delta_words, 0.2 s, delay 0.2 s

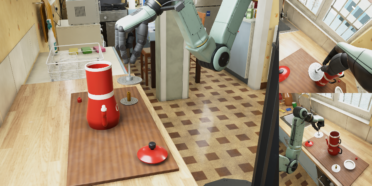R -41 250 858, -13 99 -5, -94 -14 -30, 0, tips 20 46 149, 22 67 151, 8 53 82, -13 49 74. Camera 538, -1 40 92, 100 4 0

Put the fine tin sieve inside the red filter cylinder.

R left 58 up 44 away 46 cw 5 tipleft 2t500505499i501495499m500500500r500500500
